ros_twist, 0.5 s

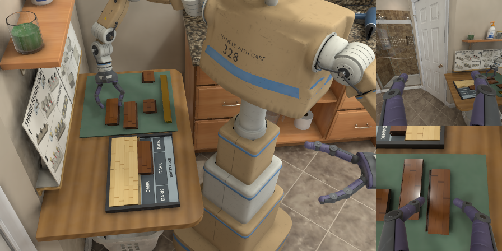R 265 -530 51, 24 35 -91, 74 -67 -6, 59, tips 0 -38 146, 0 37 147. L 371 376 467, 65 -76 -7, -76 -65 2, 126, tips 0 75 146, 0 -74 147. Base. Camera 952 498 1119, -54 -46 -71, -66 75 1

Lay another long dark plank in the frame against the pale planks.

right_twist: {linear: {x: 0.002, y: 0.003, z: -0.050}, angular: {x: 0.00, y: 0.00, z: -0.02}}
right_gripper: {position: 0.059}
right_thumb: {thumb_x: 0.000, thumb_y: 0.000, thumb_z: 0.000}
right_index: {index_x: 0.000, index_y: 0.000, index_z: 0.000}
left_twist: {linear: {x: 0.000, y: 0.000, z: 0.000}, angular: {x: 0.00, y: 0.00, z: 0.00}}
left_gripper: {position: 0.126}
left_thumb: {thumb_x: 0.000, thumb_y: 0.000, thumb_z: 0.000}
left_index: {index_x: 0.000, index_y: 0.000, index_z: 0.000}
cmd_vel: {linear: {x: 0.000, y: 0.000}, angular: {z: 0.000}}
